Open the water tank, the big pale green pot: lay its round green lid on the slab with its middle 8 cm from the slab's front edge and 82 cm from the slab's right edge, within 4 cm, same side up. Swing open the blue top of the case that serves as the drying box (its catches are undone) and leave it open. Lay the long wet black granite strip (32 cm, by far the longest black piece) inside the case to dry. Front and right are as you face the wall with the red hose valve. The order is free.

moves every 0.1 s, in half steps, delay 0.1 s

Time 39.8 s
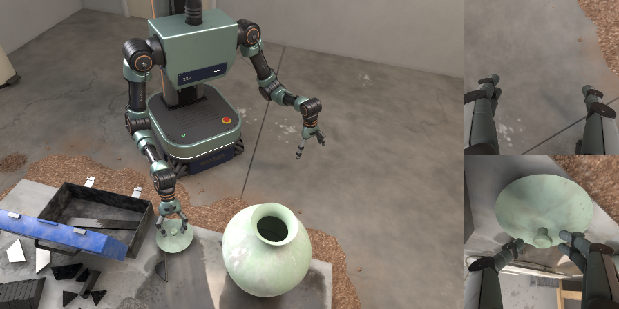C548 R457780393514585449593507537057t500462645i512536646m488536647e409722492 L608743485523597488417513446126t500575645i512426647m488426647e563713560

hold
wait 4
R500486502
R500462502
R497436505
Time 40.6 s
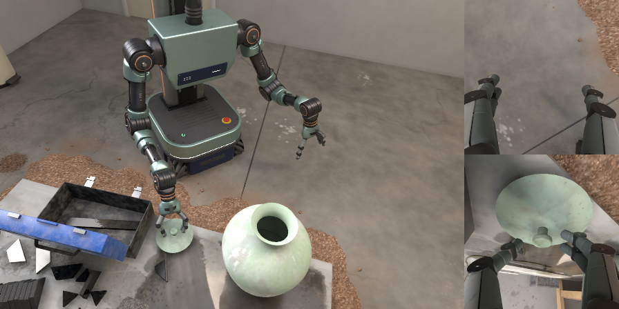C548 R457777393514585449593507537059t500461645i512538647m488538646e408721492 L608743485523597488417513446126t500575645i512426647m488426647e563713560

R496418509
R497412513
R497412513
R495424514
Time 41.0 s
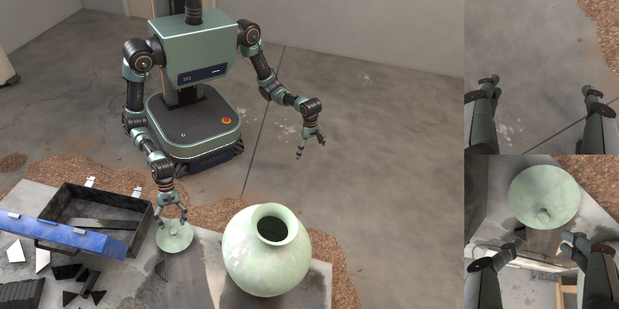C548 R456762395514585448593507537059t500461645i512538647m488538646e405721492 L608743485523597488417513446126t500575645i512426647m488426647e563713560

R497438513
R498456509
hold
R500496500
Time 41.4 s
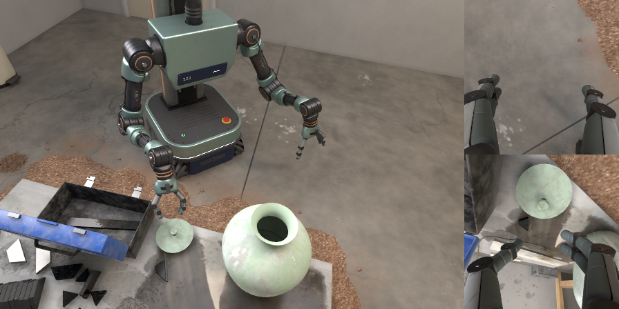C548 R455748398514585448593507536059t500461645i512538647m488538646e401720490 L608743485523597488417513446126t500575645i512426647m488426647e563713560

hold
R500498500
hold
hold
R500498498
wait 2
